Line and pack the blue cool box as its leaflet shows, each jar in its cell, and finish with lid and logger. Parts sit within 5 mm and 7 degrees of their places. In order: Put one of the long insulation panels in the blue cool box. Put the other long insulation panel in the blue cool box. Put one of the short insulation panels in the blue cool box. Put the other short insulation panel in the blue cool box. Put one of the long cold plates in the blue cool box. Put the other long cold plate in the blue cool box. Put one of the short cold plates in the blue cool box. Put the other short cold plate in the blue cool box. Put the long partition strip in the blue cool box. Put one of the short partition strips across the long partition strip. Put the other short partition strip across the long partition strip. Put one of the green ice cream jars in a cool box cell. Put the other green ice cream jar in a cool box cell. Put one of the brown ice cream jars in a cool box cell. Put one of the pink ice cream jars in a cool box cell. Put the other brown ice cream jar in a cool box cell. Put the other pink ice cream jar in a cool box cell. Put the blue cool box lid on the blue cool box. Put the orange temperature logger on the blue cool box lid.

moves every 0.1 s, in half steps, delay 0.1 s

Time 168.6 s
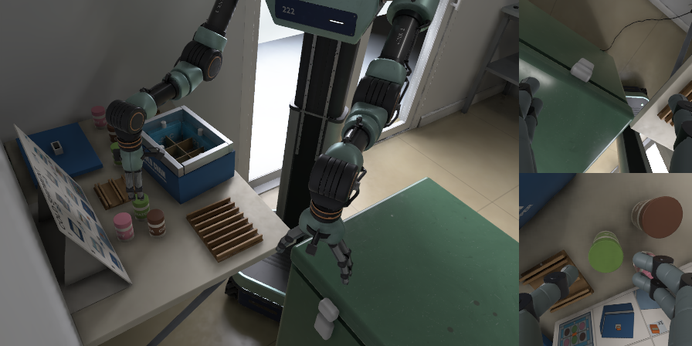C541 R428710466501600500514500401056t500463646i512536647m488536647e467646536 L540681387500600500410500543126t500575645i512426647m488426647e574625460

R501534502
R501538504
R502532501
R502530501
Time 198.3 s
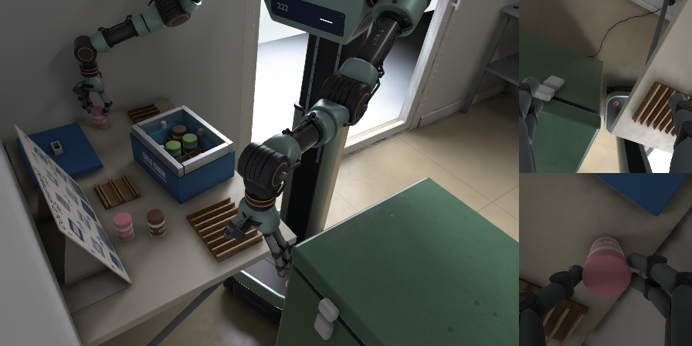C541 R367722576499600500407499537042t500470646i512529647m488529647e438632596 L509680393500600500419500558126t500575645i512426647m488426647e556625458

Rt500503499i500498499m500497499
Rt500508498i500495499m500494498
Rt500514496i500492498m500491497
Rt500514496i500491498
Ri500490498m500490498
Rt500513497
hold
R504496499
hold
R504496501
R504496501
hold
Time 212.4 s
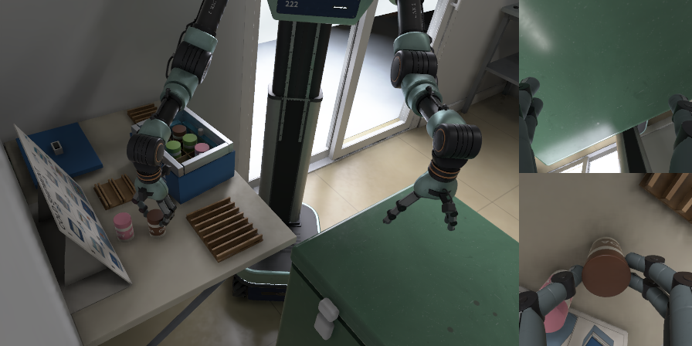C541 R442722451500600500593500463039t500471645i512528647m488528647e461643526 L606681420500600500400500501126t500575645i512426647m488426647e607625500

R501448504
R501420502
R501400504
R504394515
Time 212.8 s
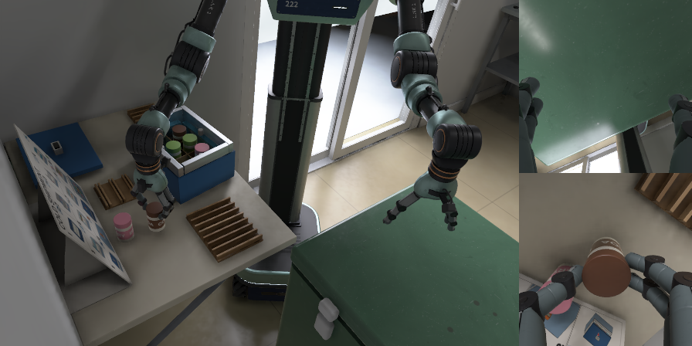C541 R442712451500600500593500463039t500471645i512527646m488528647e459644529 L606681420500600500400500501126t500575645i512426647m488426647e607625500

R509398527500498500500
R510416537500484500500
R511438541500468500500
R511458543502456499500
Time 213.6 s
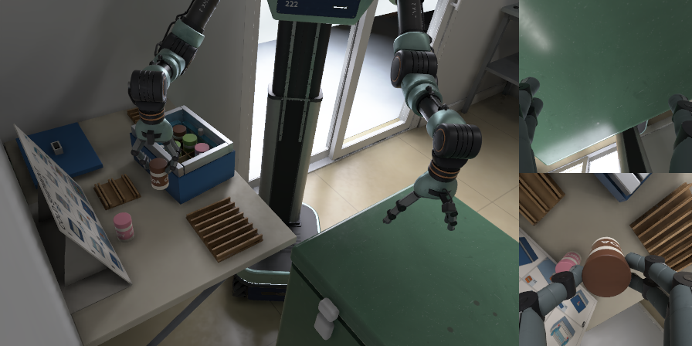C541 R445685464500600500600500504039t500471645i512527646m488528647e448644542 L606681420500600500400500501126t500575645i512426647m488426647e607625500

R515484556500442500500
R516488558500444500500
R517490562502444499500
R517490564502444499500
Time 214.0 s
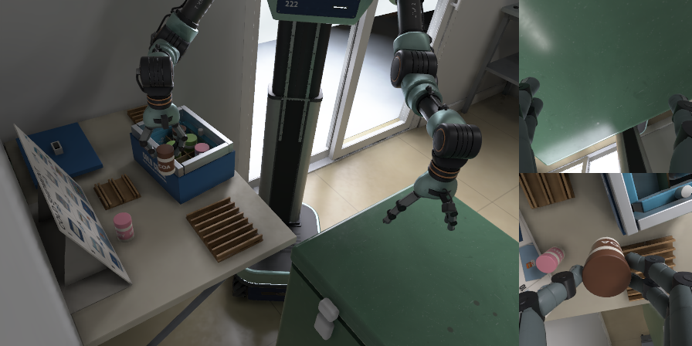C541 R448682475500600499589500546039t500471645i512527646m488528647e440643553 L606680420500600500400500501126t500575645i512426647m488426647e607625500

R518492568500444500500
R518494574500444500500
R519494578500442500500
R519496571502442499500
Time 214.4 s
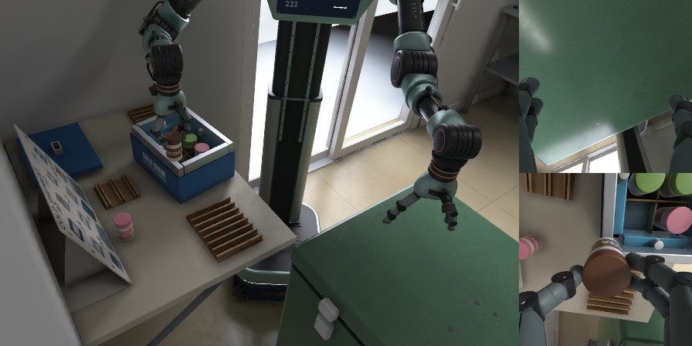C541 R451681489500600500563500578039t500471645i512527646m488528647e431636565 L606681420500600500400500501126t500575645i512426647m488426647e607625500

R517500562501442498500
R513504548499444498500
R510506537500448500500
R509510527502462499500
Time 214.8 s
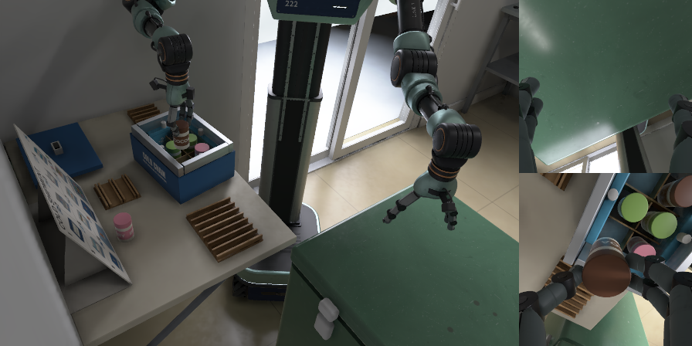C541 R454681502500600500524500597039t500471645i512527646m488528647e419621574 L606680420500600500400500501126t500575645i512426647m488426647e607624500

R505512517500478500500
R503508510500490500500
hold
R501498504
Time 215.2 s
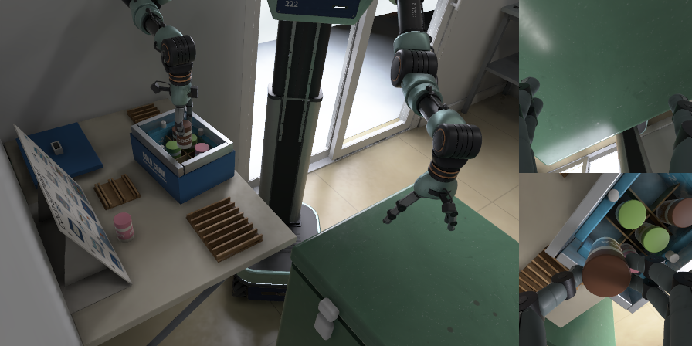C541 R455684506500600500504500600039t500471645i512527646m488528647e418619576 L606680420500600500400500501126t500575645i512426647m488426647e607624500

hold
R501500502
R501518502
R501536504
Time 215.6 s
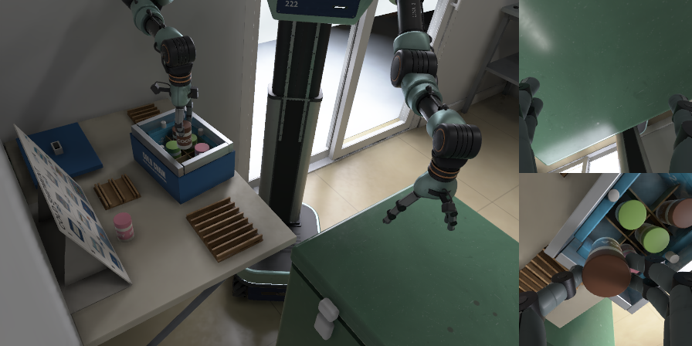C541 R455685506500600500504500600039t500471645i512527646m488528647e419620577 L606681420500600500400500501126t500575645i512426647m488426647e607624500

R502552506
R502558506
R503562503
R502562501
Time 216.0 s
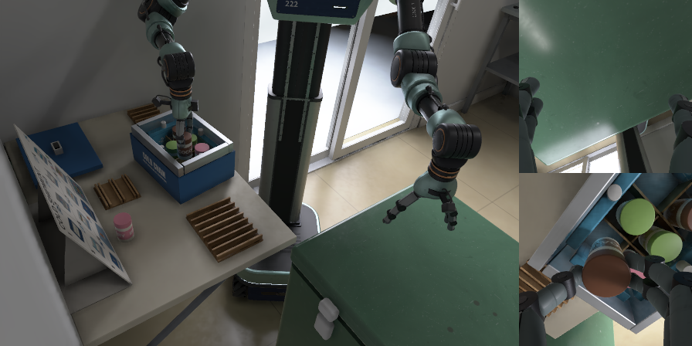C541 R455697506500600501505499600039t500471645i512527646m488528647e429632581 L606680420500600500400500501126t500575645i512426647m488426647e606624500

R502560501498500501500
R501554502
R501538502
R501524502
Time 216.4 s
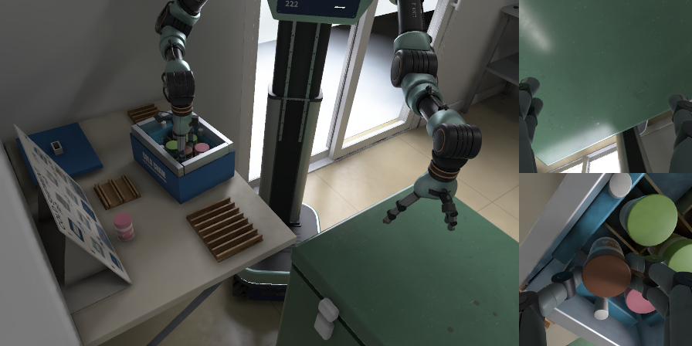C541 R455709506500600500505500600039t500471645i512527646m488528647e440641584 L606681420500600500400500501126t500575645i512426647m488426647e607624500

R501518504
R503514503
R503508503
hold
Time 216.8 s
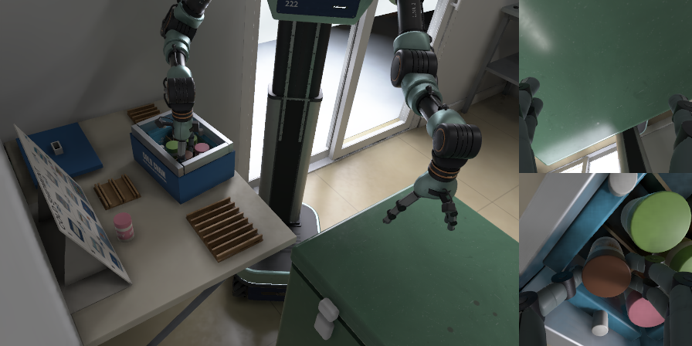C541 R456713506500600500504500600039t500472645i512527646m488527646e443644585 L606680420500600500400500501126t500575645i512426647m488426647e607624500

R501500502
hold
Rt500510497i500492498m500492498
R501502502t500503499i500497499m500497499
Rt500499500i500501500m500501500
Rt500498500i500502500m500502500
R501496502t500497500i500503500m500503500
R501474502t500497500i500503500m500504500
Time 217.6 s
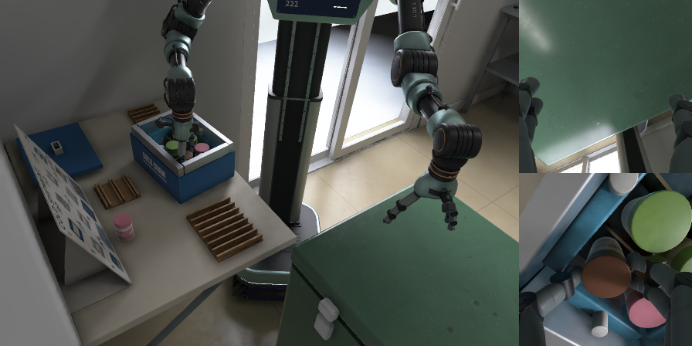C541 R456714506500600500504500600042t500470645i512529646m488529646e444644585 L606680420500600500400500501126t500575645i512426647m488426647e607624500

R502448499t500497500i500503500m500503500
R510426485500504500500
R520416468500512500500t500496500i500505500m500504500
R532434450500530500500
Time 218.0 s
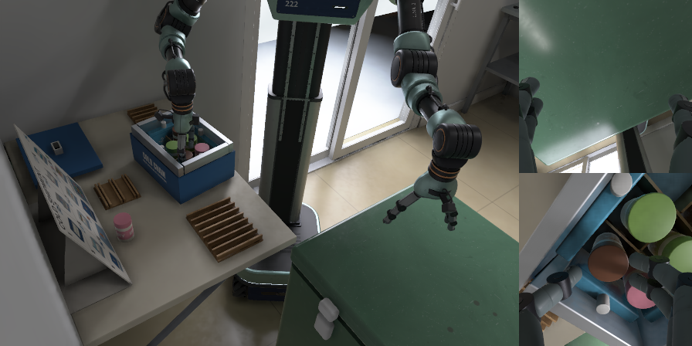C541 R456704505500600500506500600048t500467645i512532646m488532646e439641583 L606680420500600500400500501126t500575645i512426647m488426647e607624500

R541464435500550500500
R551492418500560500500
R557508410501560502500
R561518405500560500500
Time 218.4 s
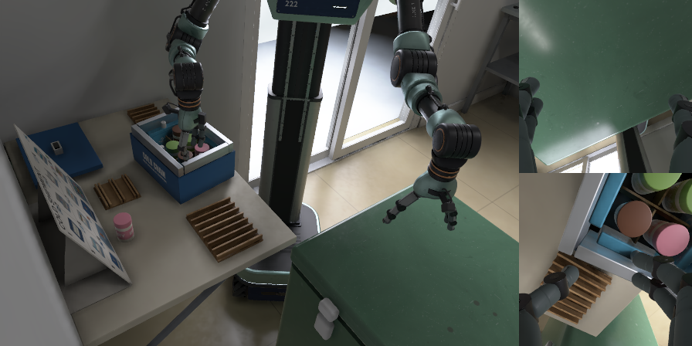C541 R464696491500600500537500593055t500464645i512536646m488535646e453652569 L606680420500600500400500501126t500575645i512426647m488426647e606624500

R561522405500560500500
R561526403500562500500
R559528403500560500500
R557528402498560501500
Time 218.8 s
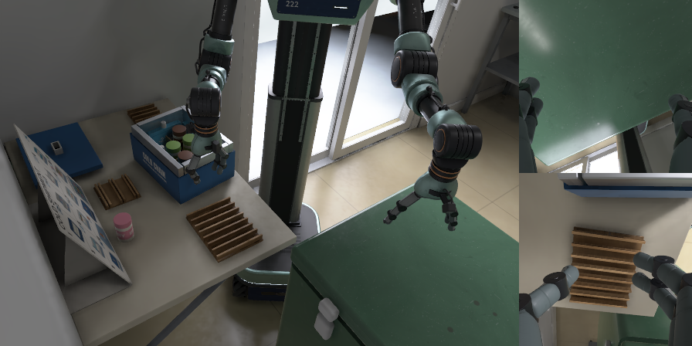C541 R477701470500600501574499567055t500464645i512536646m488535646e477657548 L606681420500600500400500501126t500575645i512426647m488426647e606625500

R557526404499560502500
R558526406498560501500
R553524413498556501500
R539518436498544501500
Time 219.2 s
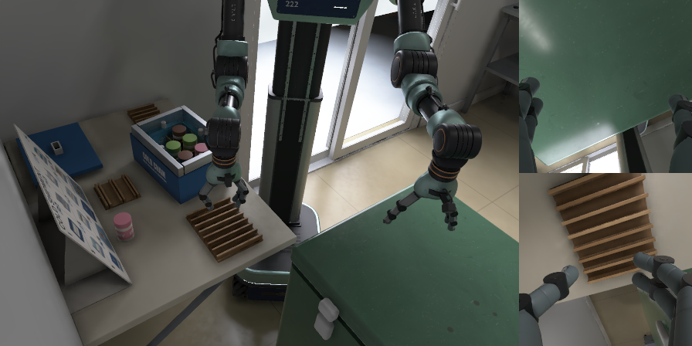C541 R490707449500600501596500529055t500464645i512536646m488535646e490650528 L606681420500600500400500501126t500575645i512426647m488426647e606625500

R525510460498528501500
R512504482498514499500
hold
hold
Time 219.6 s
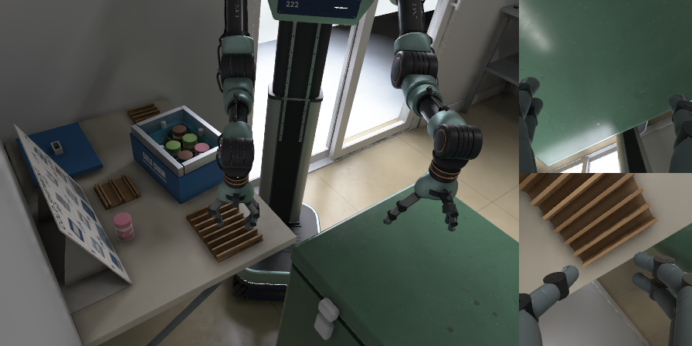C541 R497710438500600500600500506055t500464645i512536646m488535646e494642518 L606681420500600500400500501126t500575645i512426647m488426647e607625500

R497498505500500500500
B501500499
B504498492
B511495478
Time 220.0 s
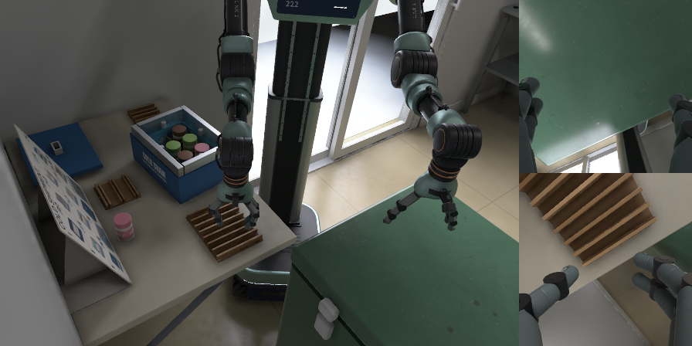C541 R496710438500600500600500505055t500464645i512536646m488535646e493643518 L606681420500600500400500501126t500575645i512426647m488426647e606625500

R498500501 B519492461
B527488447
B531485438
B534484432
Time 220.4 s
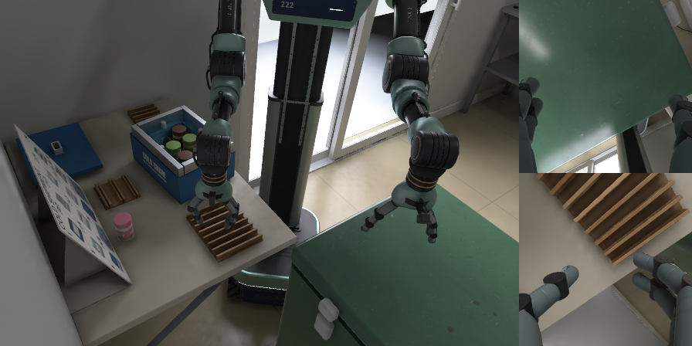C541 R479710438500600500600500495055t500464645i512536646m488535646e483642516 L586680408500600500401500511126t500575645i512426647m488426647e594624487

B534484430
B534484431
B530486438
B525488447
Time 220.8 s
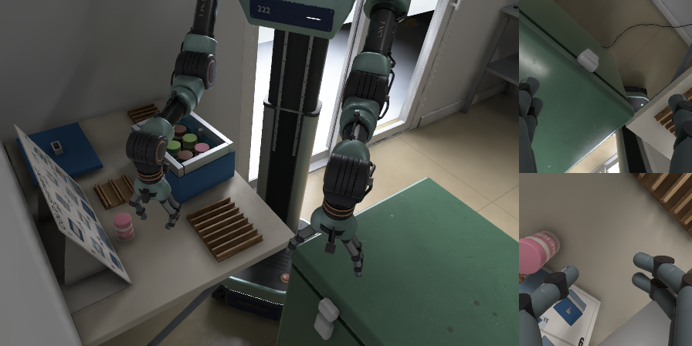C541 R442710439500600500597500475055t500464645i512536646m488535646e463643517 L540681388500600500405500531126t500575645i512426647m488426647e566625466

B519491460
B512495476
hold
hold
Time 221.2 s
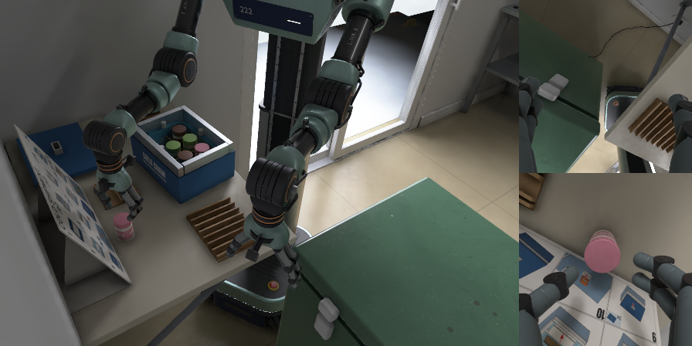C541 R420711445501600500593499463055t500464645i512536646m488535646e452643519 L511681383501600500410501543126t500575645i512426647m488426647e547625456

hold
hold
hold
hold
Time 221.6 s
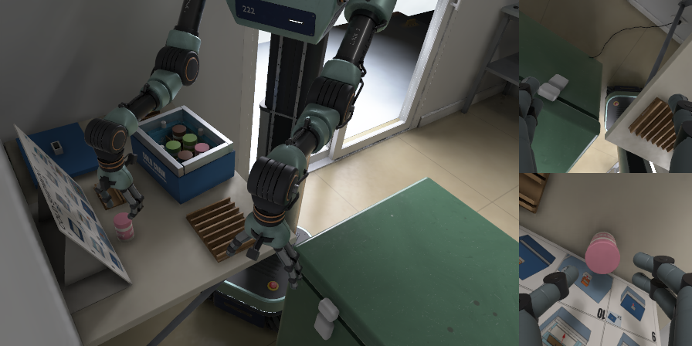C541 R422710446500600500593500463055t500464645i512536646m488535646e452643519 L513680383500600500410500543126t500575645i512426647m488426647e547625456

hold
hold
hold
R504512507
